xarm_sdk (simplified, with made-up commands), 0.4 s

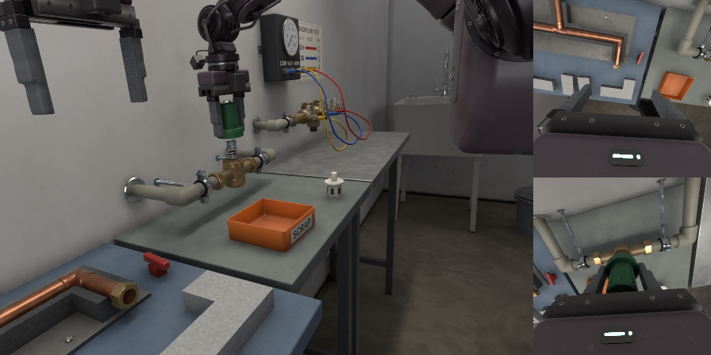R 560 -4 175, 0 0 -100, -21 -98 0, 57. L 495 364 270, 0 0 -100, 0 -100 0, 110. Base. Camera 164 627 278, 43 -86 -28, -90 -43 -7
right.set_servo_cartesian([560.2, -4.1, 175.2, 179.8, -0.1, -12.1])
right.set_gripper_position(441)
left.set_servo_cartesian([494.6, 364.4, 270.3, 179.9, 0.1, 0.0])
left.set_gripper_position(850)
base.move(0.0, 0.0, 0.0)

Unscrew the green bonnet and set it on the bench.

right.set_servo_cartesian([557.5, -4.6, 177.8, 179.7, 0.0, -14.1])
right.set_gripper_position(332)
left.set_servo_cartesian([494.9, 364.2, 270.3, 179.9, 0.2, 0.0])
base.move(-0.2, -0.2, 0.0)
